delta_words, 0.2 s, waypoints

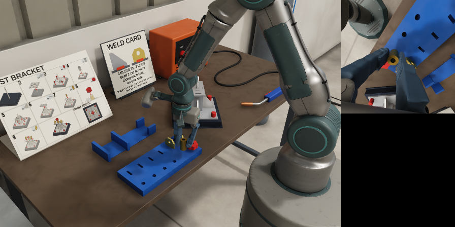R 46 744 941, 0 100 0, -93 0 38, 23. Base. Camera 1640, 1 55 83, 100 -1 0

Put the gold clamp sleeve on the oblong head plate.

R right 8 up 31 away 35 tipaway 0 close 23 B500500500
